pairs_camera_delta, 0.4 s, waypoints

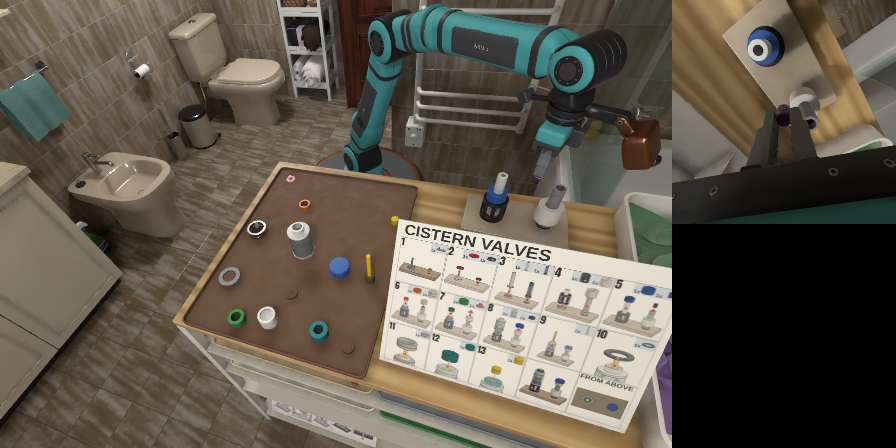R 436 -118 763, 10 66 74, 66 -60 44, 14. Base. Camera 737, -11 -66 -74

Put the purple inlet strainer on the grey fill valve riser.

position x=+55 y=+14 z=+4 rotation rx=+0.0 ry=+0.2 rz=-0.2 grip=-8 | base forward=+0 left=+0 turn_left=+0.0
